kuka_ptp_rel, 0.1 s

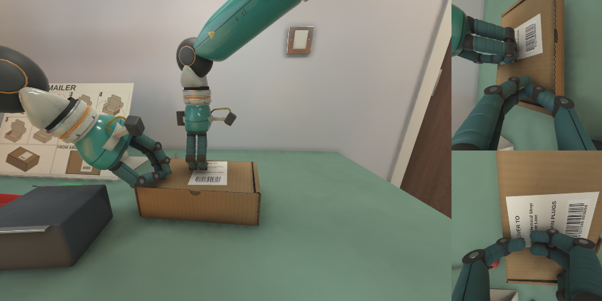R joints 119 48 -117 81 -66 58 74, 569 -168 67, 2 -2 -100, -89 46 -3, 6, tips 0 -10 127, 12 12 128, -12 12 128. L joints 78 39 -58 94 73 -50 23, 542 -73 84, 23 -67 -71, -66 43 -62, 0, tips 0 5 144, 12 -2 146, -12 -2 146. Torso joints 437. Base. Head -27 18. Camera 186 -42 238, 85 -43 -31, -45 -89 0

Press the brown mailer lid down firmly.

R: PTP_REL {A1 0.03, A2 0.95, A3 -0.20, A4 0.89, A5 -0.32, A6 -0.26, A7 -0.08}
R: GRIP(2.9)
